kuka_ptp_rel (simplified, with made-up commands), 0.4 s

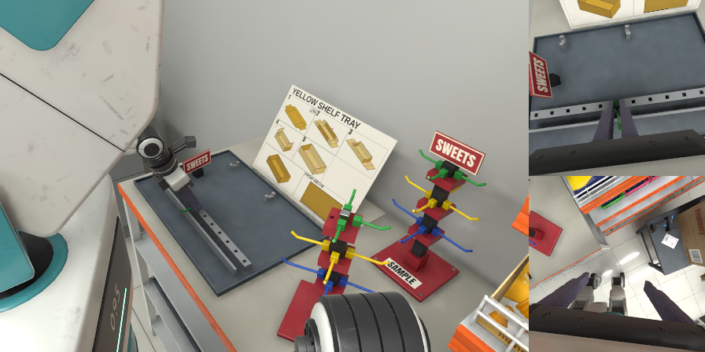R joints 102 40 -78 123 -71 101 -84, 334 -133 276, 0 0 -100, -17 -98 0, 128. L joints 105 135 -119 114 68 -54 11, 220 620 42, 37 18 -91, 44 -90 0, 13. Torso joints 387. Base. Camera 239 -263 763, 16 80 -58, 99 -17 4

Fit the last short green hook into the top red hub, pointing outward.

R: PTP_REL {A1 -0.01, A2 0.05, A3 0.00, A4 0.02, A5 -0.01, A6 -0.01, A7 -0.02}
L: PTP_REL {A1 -0.74, A2 0.13, A3 1.60, A4 0.71, A5 0.79, A6 -0.88, A7 0.01}
L: GRIP(0.0)
